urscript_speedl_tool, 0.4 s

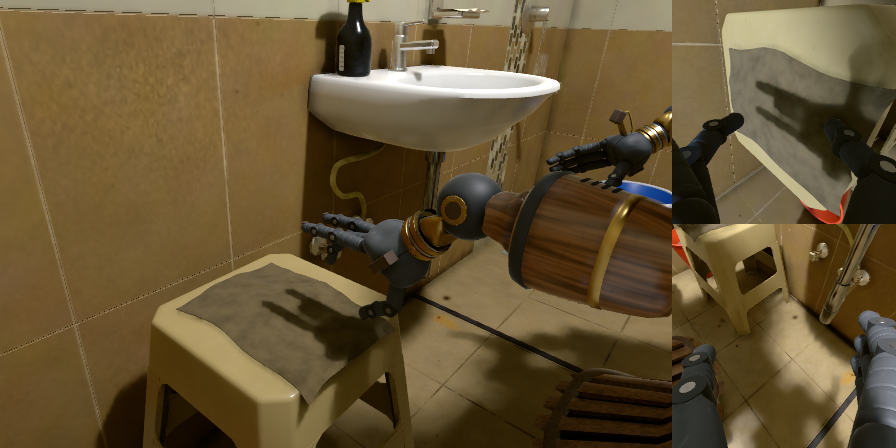R 511 288 895, -83 55 -7, -14 -7 99, 126, tips 0 -75 145, 23 74 147, 0 74 147, -23 74 147. L 31 353 574, -54 72 44, 55 70 -45, 75, tips 0 48 145, 23 -102 129, 0 -45 147, -23 -103 129. Camera 881, 1 41 91, 100 -3 0

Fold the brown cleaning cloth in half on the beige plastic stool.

speedl(in_tool([0.000, 0.000, 0.000, 0.00, 0.00, 0.00]), a=5) # right
rq_move(0) # right
set_thumb([0.000, 0.000, 0.000]) # right
set_index([0.000, 0.000, 0.000]) # right
set_middle([0.000, 0.000, 0.000]) # right
set_ring([0.000, 0.000, 0.000]) # right
speedl(in_tool([0.039, 0.154, -0.059, -0.06, 0.00, 0.00]), a=5) # left
rq_move(102) # left
set_thumb([0.000, 0.000, 0.000]) # left
set_index([0.000, 0.000, 0.000]) # left
set_middle([0.000, 0.000, 0.000]) # left
set_ring([0.000, 0.000, 0.000]) # left
